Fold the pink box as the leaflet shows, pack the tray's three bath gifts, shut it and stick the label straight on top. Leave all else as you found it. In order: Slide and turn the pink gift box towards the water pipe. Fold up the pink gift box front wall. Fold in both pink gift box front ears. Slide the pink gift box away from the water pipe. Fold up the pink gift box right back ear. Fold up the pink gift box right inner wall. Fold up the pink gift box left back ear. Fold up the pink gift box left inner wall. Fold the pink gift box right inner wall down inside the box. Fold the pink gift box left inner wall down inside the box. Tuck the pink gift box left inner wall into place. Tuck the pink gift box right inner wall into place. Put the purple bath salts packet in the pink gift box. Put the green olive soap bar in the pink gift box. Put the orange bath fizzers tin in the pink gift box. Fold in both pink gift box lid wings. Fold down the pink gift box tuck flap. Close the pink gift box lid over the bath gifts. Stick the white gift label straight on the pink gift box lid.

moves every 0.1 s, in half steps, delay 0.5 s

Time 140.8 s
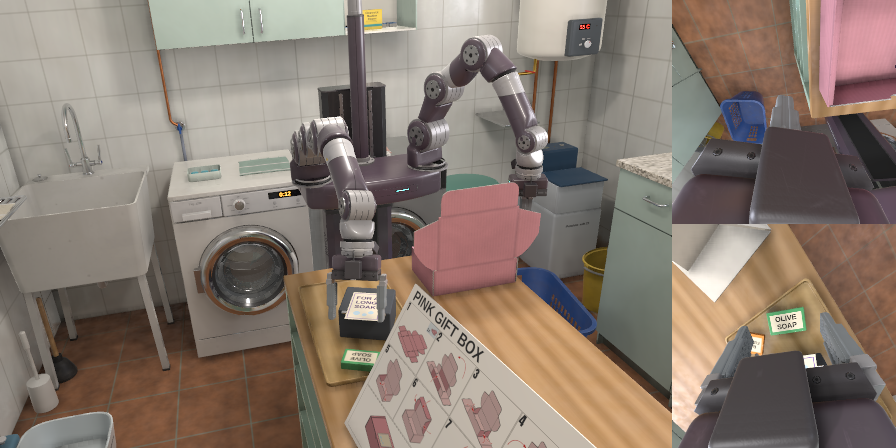C523 R502656487494593464402502521091e490579572 L622654598500600500401500511000e594543632

R500566502
R500552502500500500500
R499538504
R500520502
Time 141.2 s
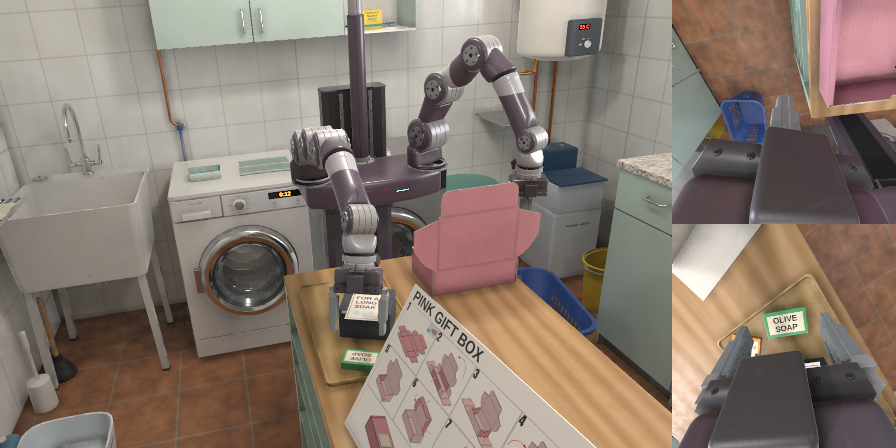C523 R502666487494594467402501521091e491588570 L622654598500600500401500511000e594543632

hold
hold
R497496503498500500497
hold
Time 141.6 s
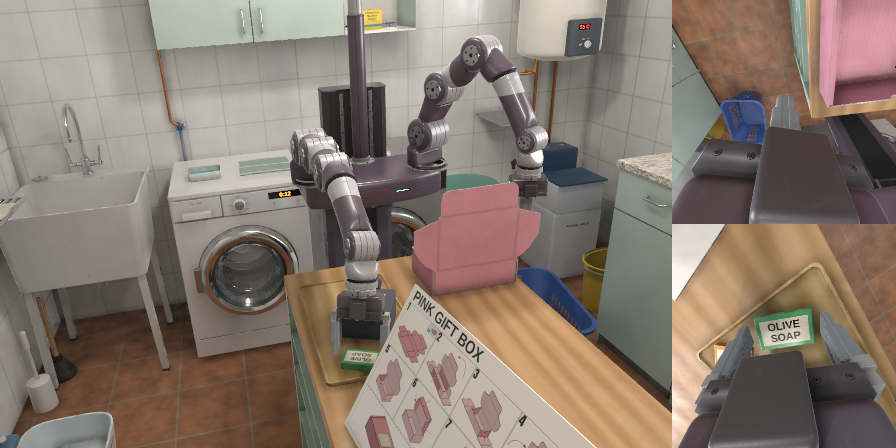C523 R503680487493595470402500521091e491602568 L622654598500600500401500511000e594543632

R499498504500500500497
hold
R499498504500500500497
hold
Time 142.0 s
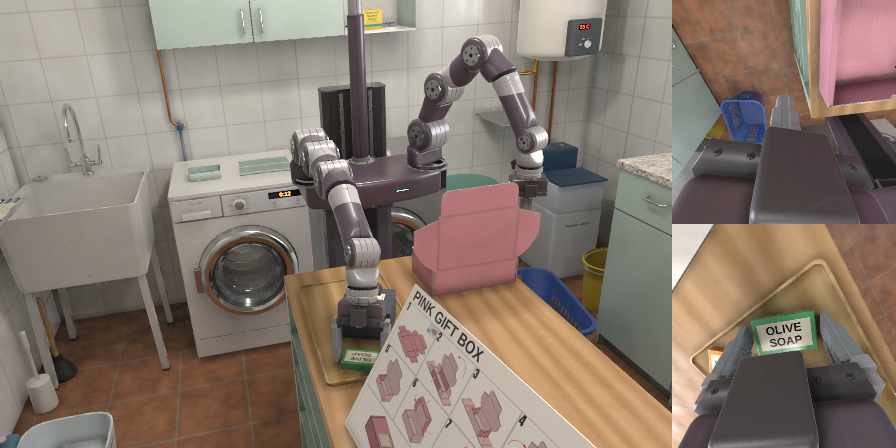C523 R503683487493595470402500521091e491605568 L622654598500600500401500511000e594543632

R497496503500500500497
hold
R500498502500500500497
hold
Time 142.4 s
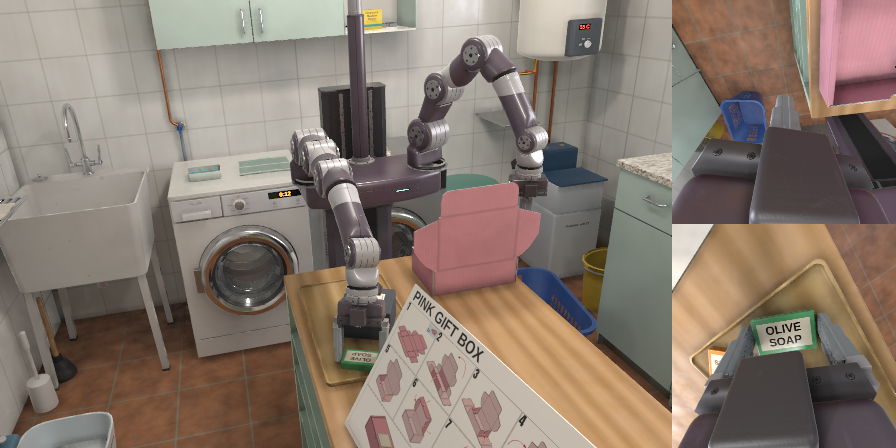C523 R503683487493595470402500521085e491604568 L622654598500600500401500511000e594543632

hold
hold
hold
hold
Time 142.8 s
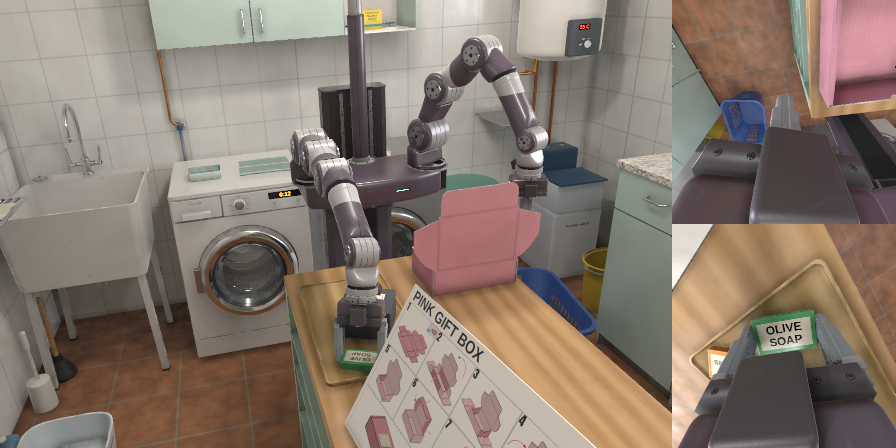C523 R503683487493595470402500521080e491604568 L622654598500600500401500511000e594543632

R499496506
hold
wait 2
R497464503
R497428503498500500500
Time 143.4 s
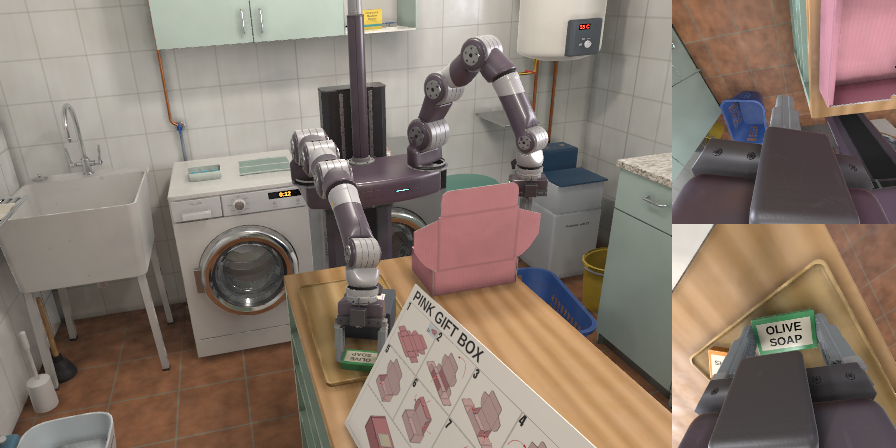C523 R503683487493595470402500521079e491605568 L622654598500600500401500511000e594543632

R500390508494500499500
R503376521492496498500
R510402560494482499500
R518444601498470500500
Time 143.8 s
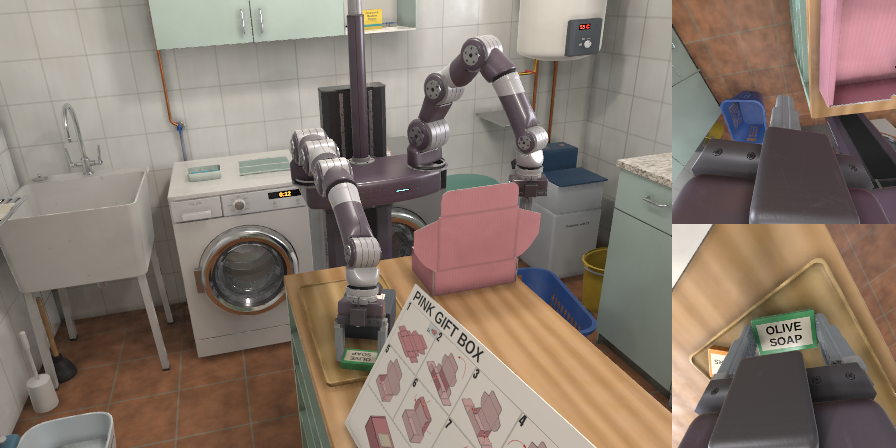C523 R503682487493595470402500521079e491604568 L622654598500600500401500511000e594543632

R523476631500462500500
R527490641501458502500
R528498645501456502500
R526500644502456500500
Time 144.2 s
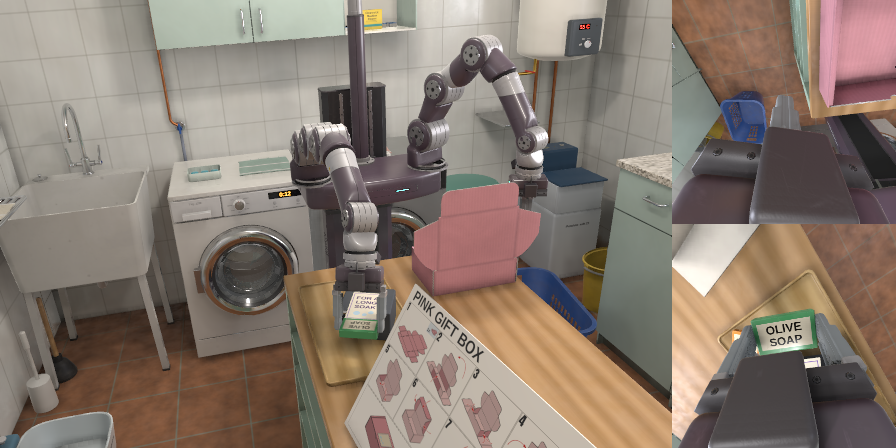C523 R503661490495594465402502519079e491583571 L622654598500600500401500511000e594543632

R526500644504456501500
R527500642503456503500
R534500640503456503500e508462560
R539500637502454500500e506474567
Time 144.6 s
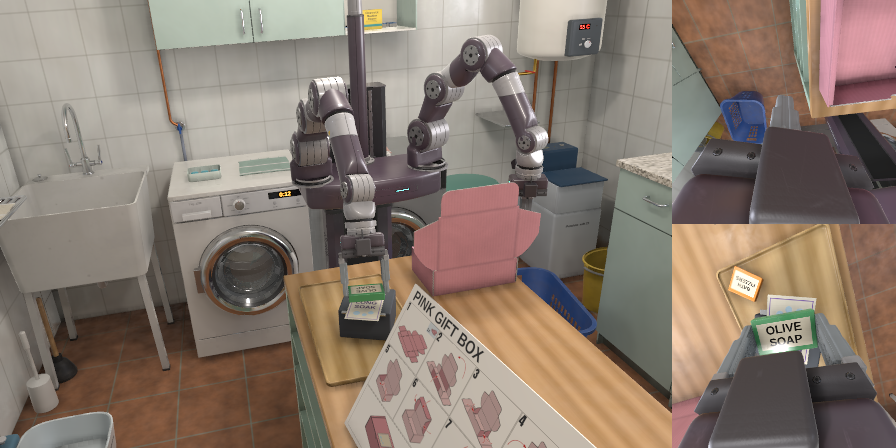C523 R509656516504593464400501491079e491558585 L622654598500600500401500511000e594543632

R557500627502448500500e507492572 Le501498496
R580500618504442501500e513504571 Le504496493
R606500598504438501500
R624502574503434503500
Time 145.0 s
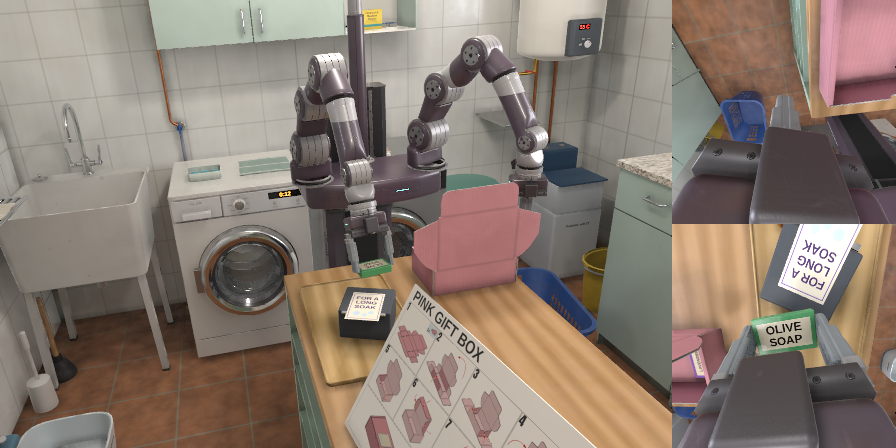C523 R514656546514594467408500461079e491545599 L622654598500600500401500511000e594543632

R638498550502434500500
R644498535502436500500
R644498527502438500500
R644496527502438500500
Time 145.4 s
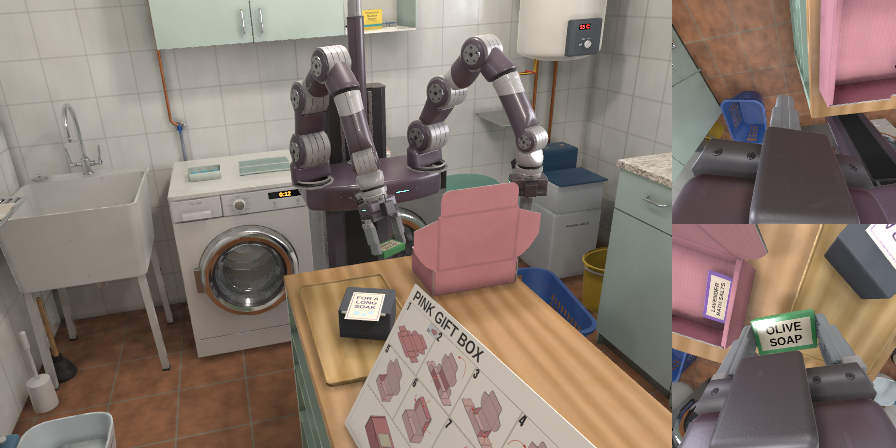C523 R528656571523594475429499430079e493542614 L622654598500600500401500511000e595542632

R638496525502438499500
R630498524500442498500
R610498521500452498500
R586498517500462498500
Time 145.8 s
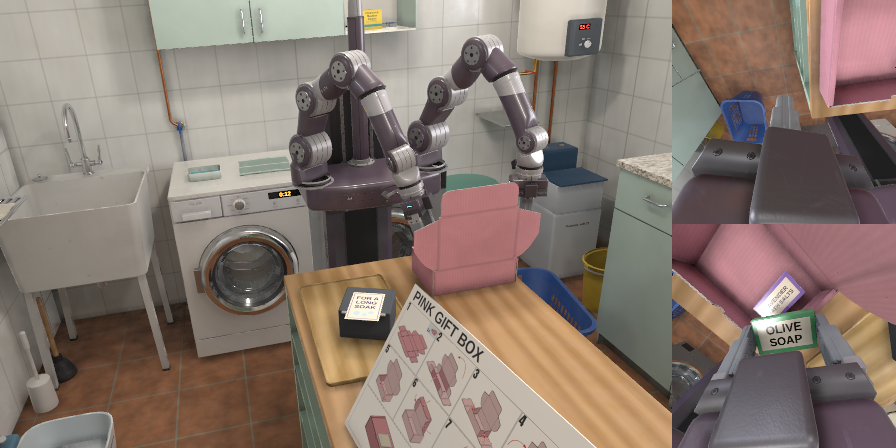C523 R552657580529595487462499407079e505546616 L622654598500600500401500511000e595542632

R551498510500476498500
R519498505
hold
hold
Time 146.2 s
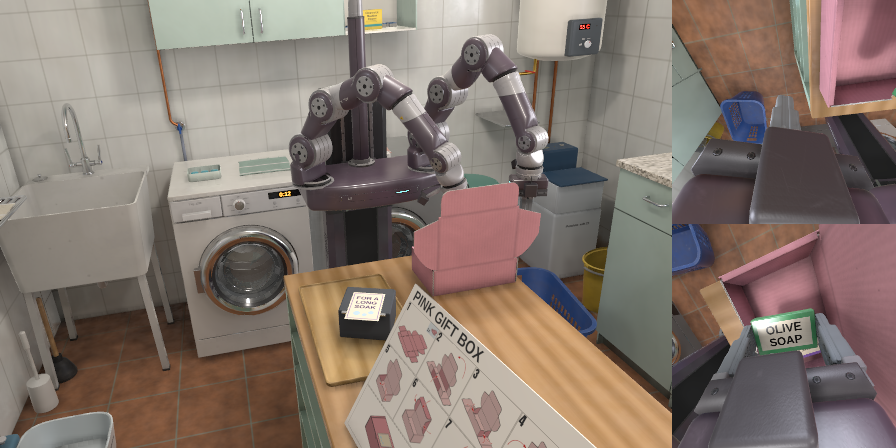C523 R584657585530595503509500400079e520556613 L623654598500600500401500511000e595542632

hold
R500498500
R498508500
R494534501
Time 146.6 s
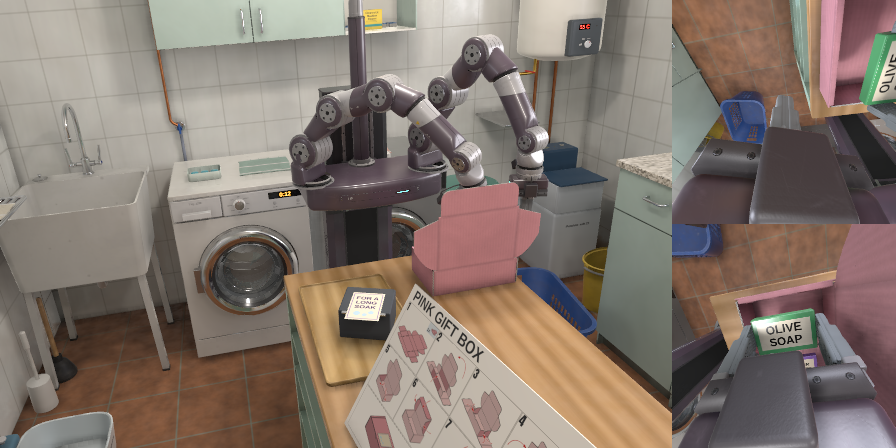C523 R593657587529595507523501403079e527562613 L623654598500600500401500511000e594542632

R493560502
R494574501
R496574499
R498570501
R498562501
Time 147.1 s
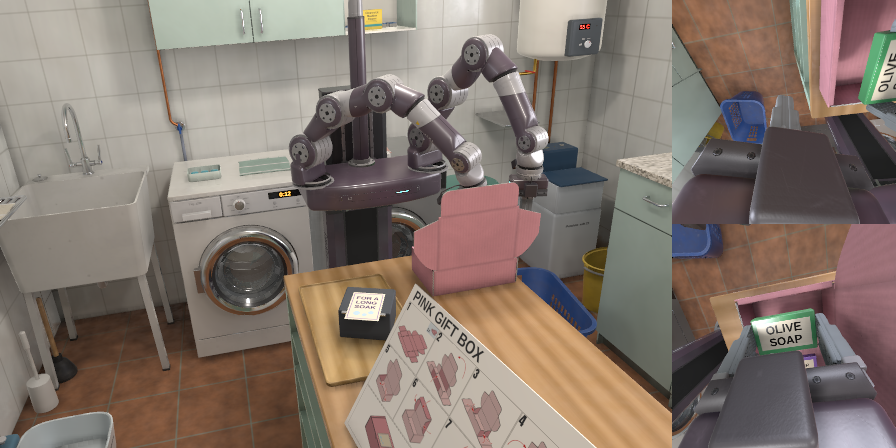C523 R593658587530595507523500403079e527563612 L623654598500600500401500511000e595542632

R498548501
R498532501499500498511
hold
R498500501500500500500
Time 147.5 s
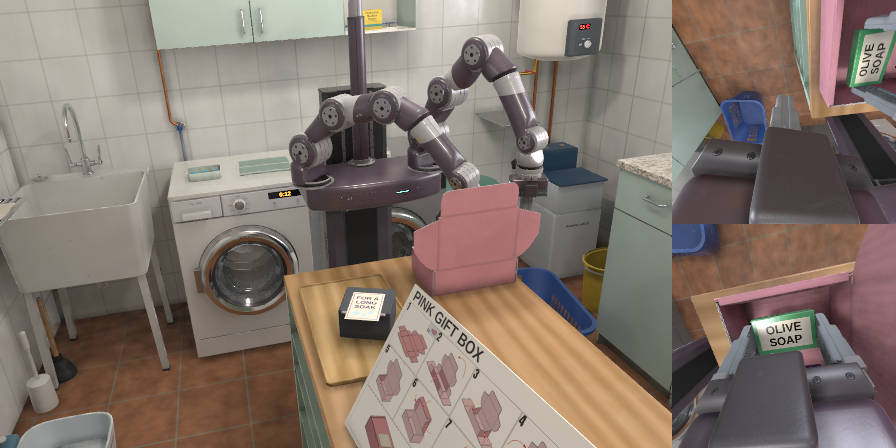C523 R592672587530595508523501403079e530571610 L623654598500600500401500511000e595542632

hold
hold
R498498501
hold
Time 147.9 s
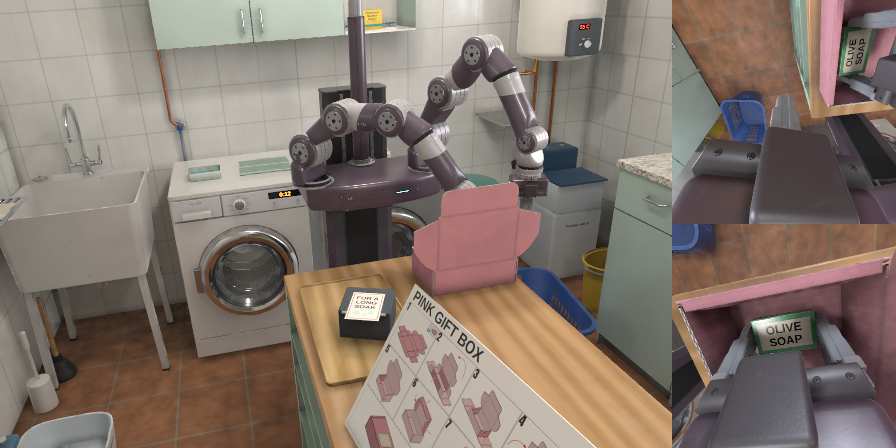C523 R592683587530595507523500403079e533579608 L623654598500600500401500511000e595542632

hold
hold
hold
R498498500
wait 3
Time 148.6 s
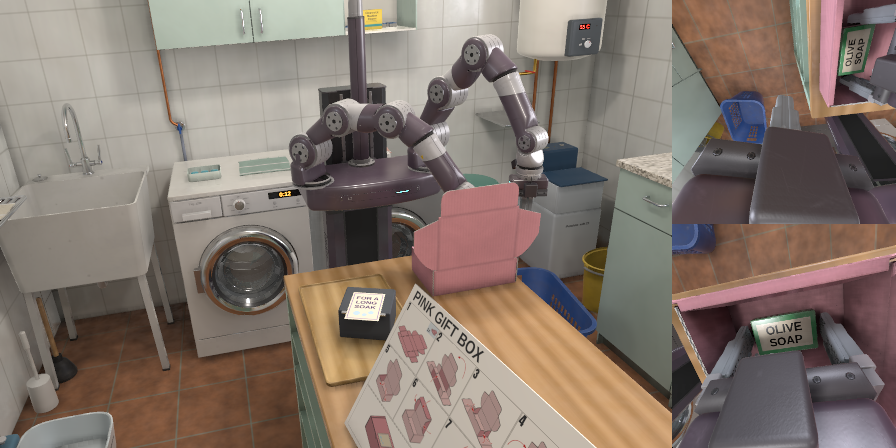C523 R592684587530595507523500403090e533579608 L622654598500600500401500511000e595542632

R496454501
R496410501
R487376501
R471372499500504500497
R426408490499514498500
R381456483497524495497
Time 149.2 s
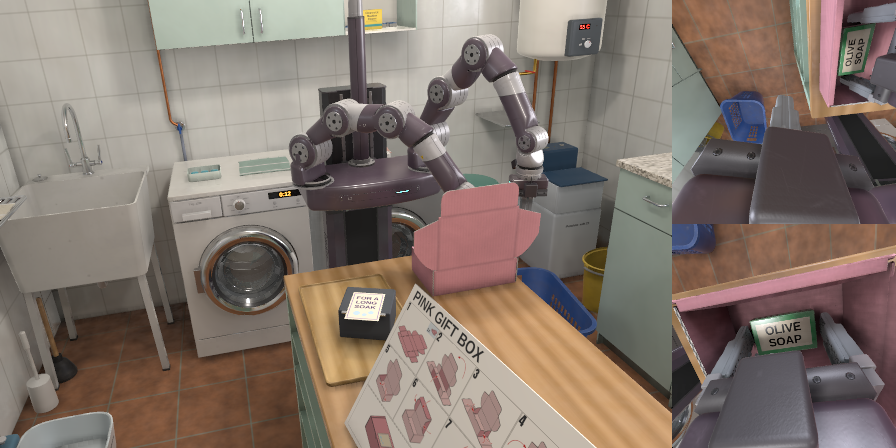C523 R592684587530595507523500403090e533579608 L622654598500600500401500511000e595542632

R355488479498530493500
R351498478498530493497
R349500479497530495500
R349500478497530497497
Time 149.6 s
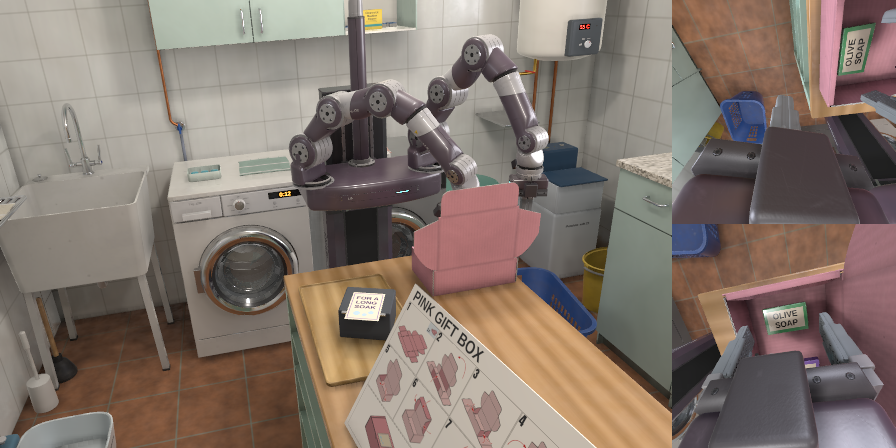C523 R590662586531595507522500402087e526563612 L623654598500600500401500511000e595542632

R352502466497530495500
R360502449497532495497
R384502420497530497500
R412502388498528500497
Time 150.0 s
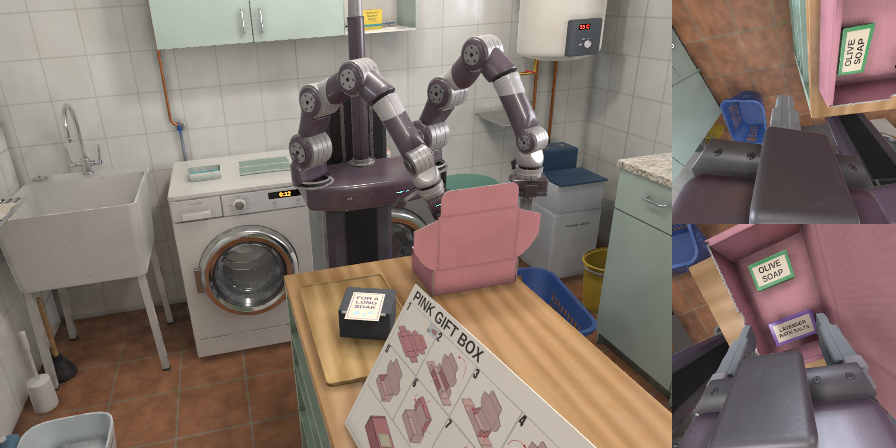C523 R564656582536593498502497400081e508550614 L622654598500600500401500511000e595542632

R451502364498524500500
R482500354498520500497
R501500352496516499500
R507498352496516499500
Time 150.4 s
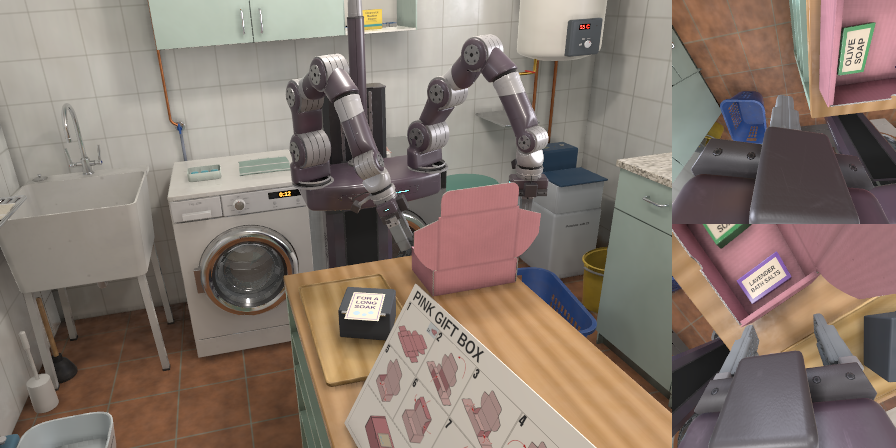C523 R534656574540591488481495402075e490548617 L622654598500600500401500511000e595542632

R509496352496516499500
R509496352496514499500
R509498360496512499500
R510498375496512499500
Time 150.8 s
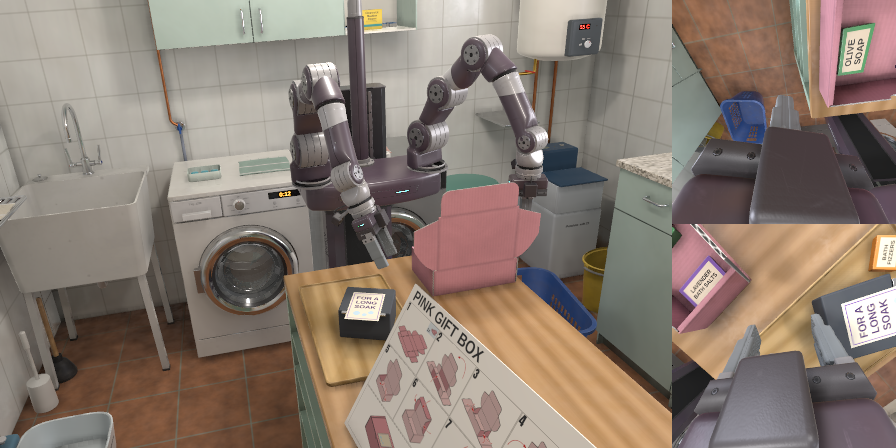C523 R523656548539590481464496407069e486552604 L622654598500600500401500511000e595542632

R507498395496512499500
R505498419496510499500
R501498455
hold
